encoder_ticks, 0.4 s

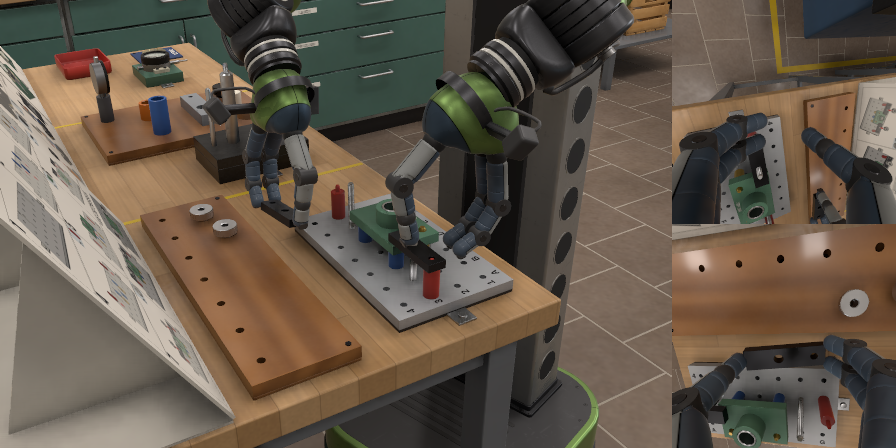R joints -27 5 85 35 -55 121, 503 59 82, 15 10 -98, -28 -95 -14, 75, tips 0 -46 146, 12 47 147, -12 47 147. L joints 20 -11 105 48 -56 115, 503 276 121, 32 -9 -94, 82 -48 32, 34, tips 0 26 145, 12 -25 147, -12 -25 146. Torso joints 816. Base. Camera 1001 628 468, -63 -61 -48, -68 73 -3
1737,2107,3017,2450,1425,3420,75,0,-46,146,12,47,147,-12,47,147,2278,1928,3241,2589,1407,3358,34,0,26,145,12,-25,147,-12,-25,146,816,0,0,2048

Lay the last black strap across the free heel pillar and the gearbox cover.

1647,2033,3170,2342,1343,3620,61,0,-36,145,12,38,146,-12,38,147,2401,2042,3102,2786,1259,3152,34,0,26,146,12,-25,147,-12,-25,146,816,0,0,2048
